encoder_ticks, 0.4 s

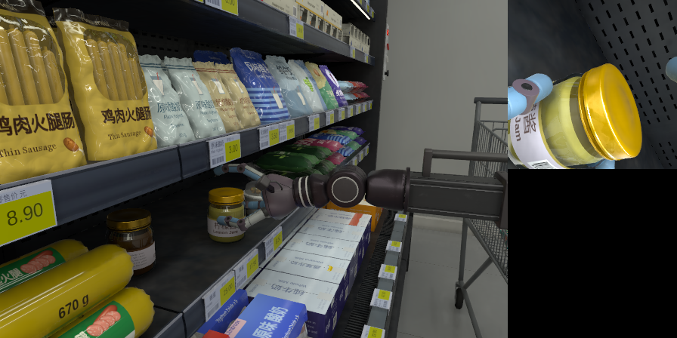R joints -49 117 119 1 -15 59, 651 689 78, 63 73 -25, 74 -47 48, 98, tips 0 -44 146, 61 35 147, -42 39 148. Torso joints 407. Camera -92 919 319, 91 -35 -21, -36 -93 1
1492,117,119,2058,1882,2721,98,0,-44,146,61,35,147,-42,39,148,407

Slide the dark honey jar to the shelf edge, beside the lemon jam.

1452,88,90,2036,1896,2741,131,0,-68,146,71,41,147,-60,37,147,407
